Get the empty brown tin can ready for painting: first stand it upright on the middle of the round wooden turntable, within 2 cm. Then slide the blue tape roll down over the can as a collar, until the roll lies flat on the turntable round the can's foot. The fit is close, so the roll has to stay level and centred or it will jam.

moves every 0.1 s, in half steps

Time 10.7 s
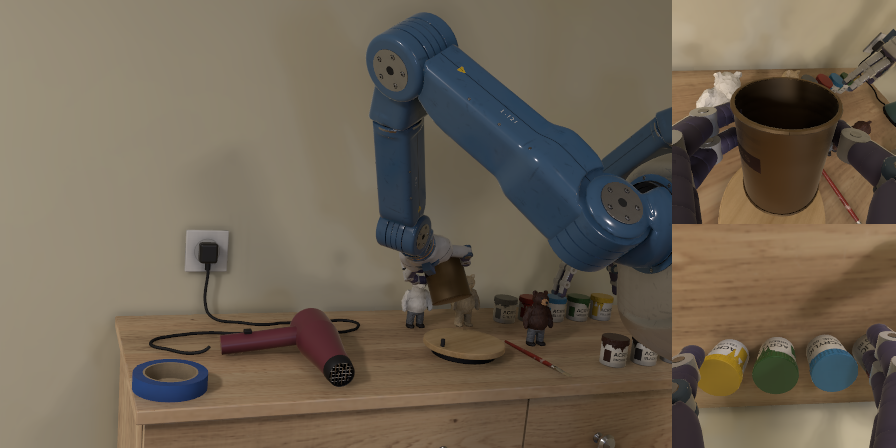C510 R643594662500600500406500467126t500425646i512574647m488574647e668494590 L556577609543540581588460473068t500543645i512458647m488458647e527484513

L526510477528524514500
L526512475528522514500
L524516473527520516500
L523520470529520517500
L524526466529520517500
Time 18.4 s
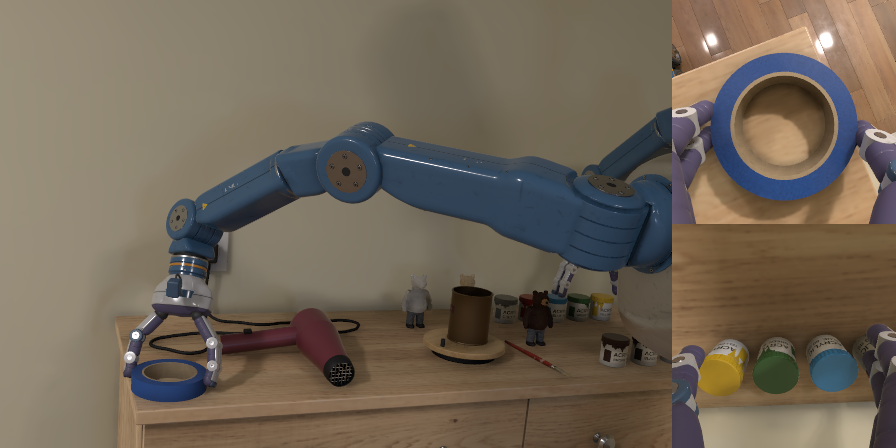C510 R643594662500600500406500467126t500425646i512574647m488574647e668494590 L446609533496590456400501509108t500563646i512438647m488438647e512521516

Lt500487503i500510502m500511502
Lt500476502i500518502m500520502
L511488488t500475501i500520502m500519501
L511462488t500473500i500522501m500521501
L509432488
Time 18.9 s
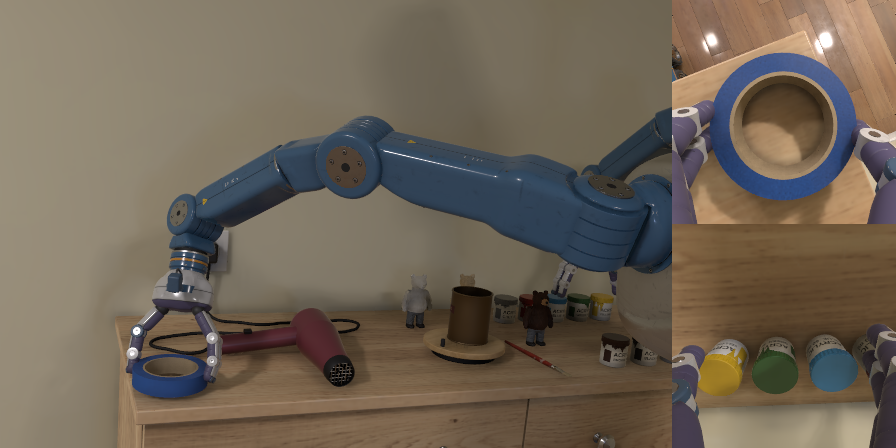C510 R643594662500600499406500467126t500425646i512574647m488574647e668495590 L446605533496590456400501510102t500560647i512440647m488441648e512519515

L515416489
L518422492t500476500i500521501m500520501
L516446491t500478500i500518501m500519501
Lt500480501i500513501m500518501
Lt500486501i500502500m500514501
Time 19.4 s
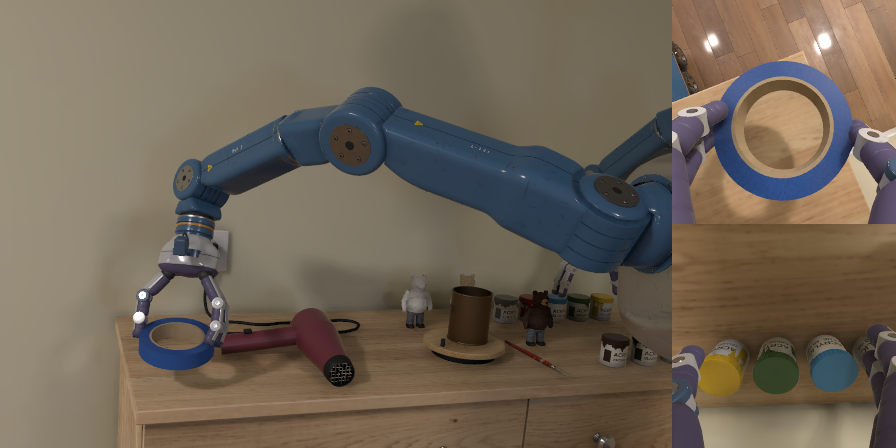C510 R643594662500600500406500467126t500425646i512574647m488574647e668495590 L447593534496590457400500509098t500559647i512447648m488439647e512510510

Lt500490501i500499500m500511501
L511498488498498500500t500495501i500495500m500507501
L520512492490498498500t500498500i500494499m500506500
L529532496480498496500t500501500i500494499m500505501
L531548501475500494500
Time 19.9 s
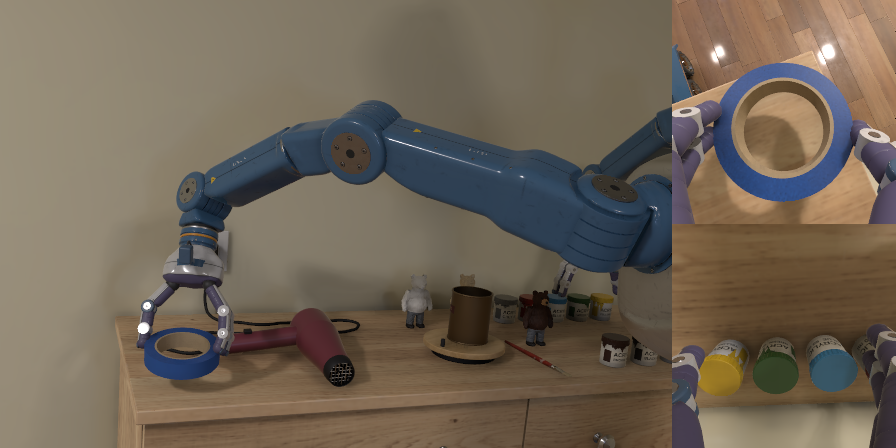C510 R643594662500600500406500467126t500425646i512574647m488574647e668494590 L450598534499586449400503509104t500561646i512441647m488439647e513514516

L529554498473500492500i500499500m500505501
L526546493481500494500t500494500i500505500m500509500
L521530490t500493500m500508500
Lt500497500i500501500m500502500
Lt500501501i500496500m500498501
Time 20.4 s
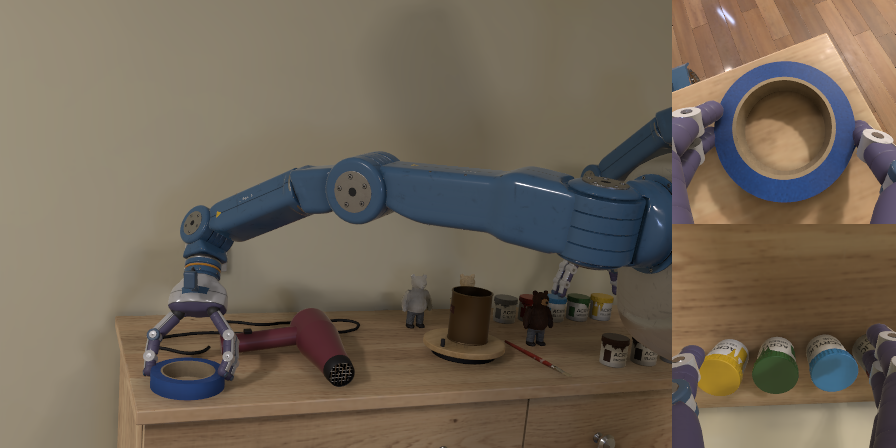C510 R643594662500600500406500467126t500425646i512574647m488574647e668494590 L452607536501580440401508509103t500561646i512443647m488439646e516531526

L516488483t500504501i500494500m500496501
L514486483502498502500t500506500i500492500m500495501
L510482482509498504500t500509500i500490500m500491500
L508480481517498508500i500489500m500492500
L509478479525500509500t500506500
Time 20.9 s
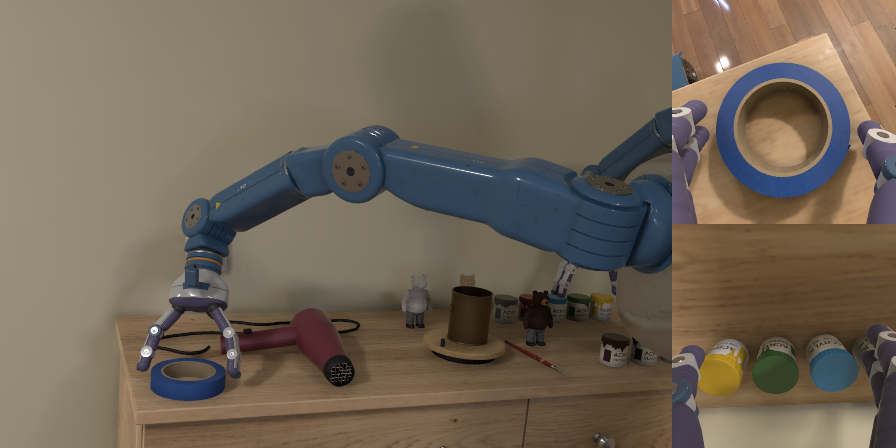C510 R643594662500600499406500467126t500425646i512574647m488574647e668494590 L452606535499585447400504509125t500571646i512429647m488428647e514522522

L509480479526500510500t500504500m500498500
L508486483519498506500i500499500
Lt500501500
hold
L506494491498500500500
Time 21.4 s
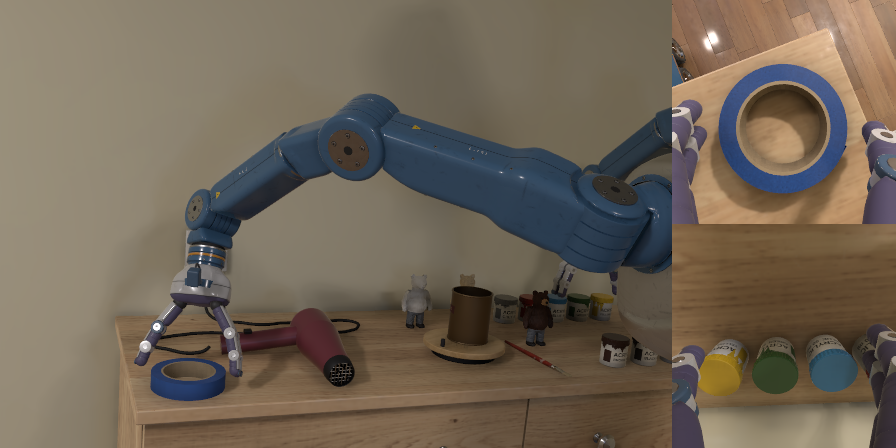C510 R643594662500600499406500467126t500425646i512574647m488574647e668495590 L452604535496590457400500509126t500574646i512427647m488427647e512512511

L506494491t500497500i500504500m500504500
L506504491t500496500
L506514493t500492499i500508499m500508499
L506518493t500493500i500502500m500501500
L506514493t500492502i500506502m500506502
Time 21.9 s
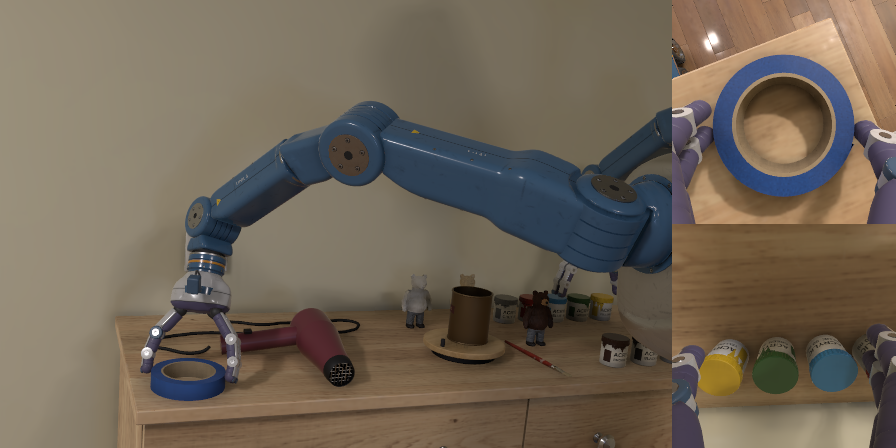C510 R643594662500600500406500467126t500425646i512574647m488574647e668494590 L452608536496590456400500509115t500566646i512434647m488433647e512514514

L505506489t500499500i500504500m500504500
Lt500500499i500503499m500503499
Lt500500498i500501499m500502499
Lt500498499i500503499m500503499
Lt500497500m500504500
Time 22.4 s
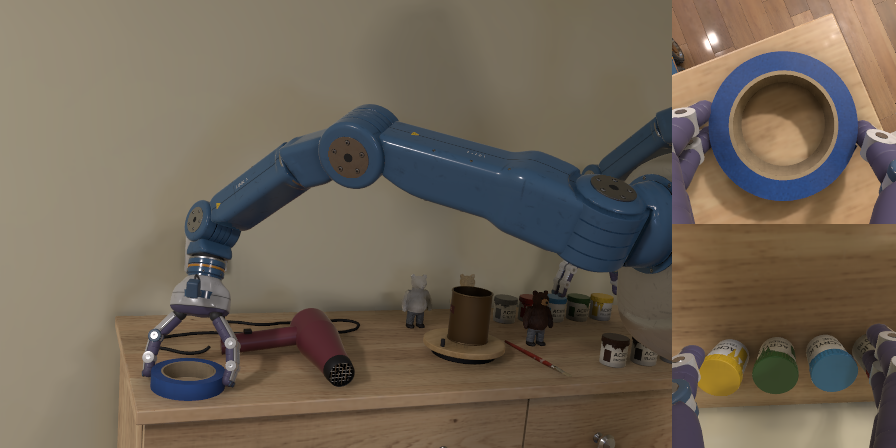C510 R643594662500600500406500467126t500425646i512574647m488574647e668494590 L452609535496590456400500510107t500563646i512439647m488439647e512515515

Lt500499500i500501500m500501500
Lt500490502i500507502m500507502
Lt500479502i500515502m500515502
L506494489t500475501i500519502m500519502
Lt500477501
L506492489i500519501m500519501
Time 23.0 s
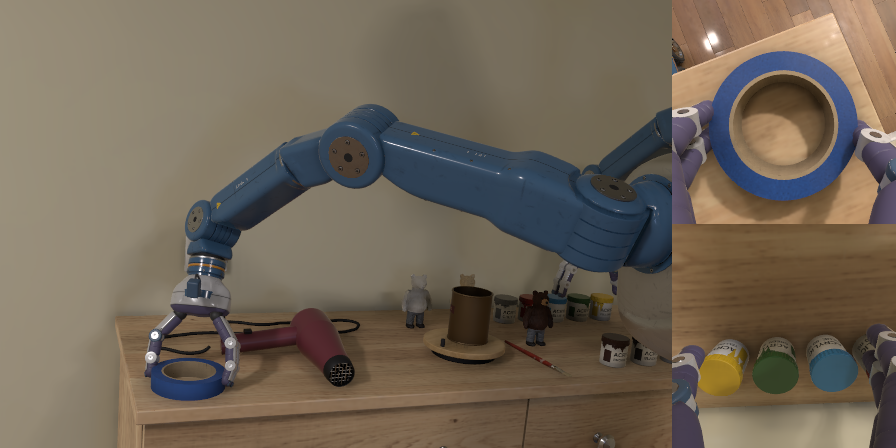C510 R643594662500600500406500467126t500425646i512574647m488574647e668494590 L452609536496590456400500510102t500560646i512440647m488440647e512515515

L505488489t500480501i500518501m500518501
L505462489t500481501i500516501m500516501
L506434489t500483501i500514501m500514501
L512420490t500485501i500512501m500512501
L516424491t500487501i500511501m500510501
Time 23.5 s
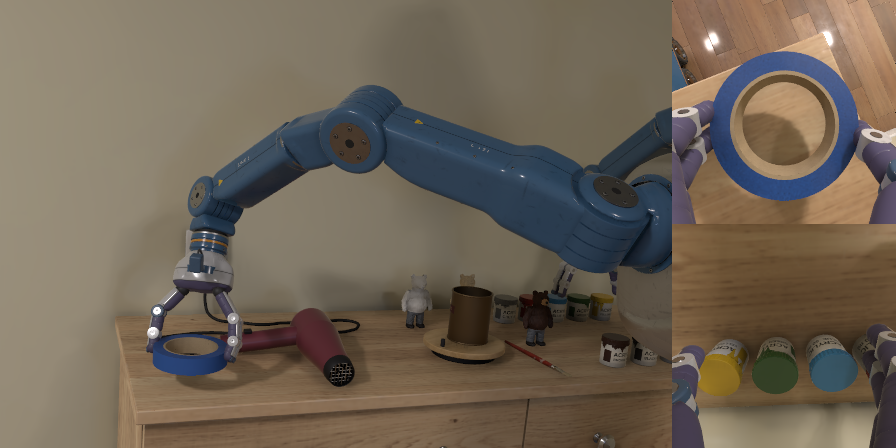C510 R643594662500600499406500467126t500425646i512574647m488574647e668494590 L453597536496590457400500510103t500561646i512441647m488441647e512509511

L514448491t500488501i500509501m500509501
Lt500489501m500508501
Lt500490501i500508501
Lm500507501
L506492489t500491501i500507501
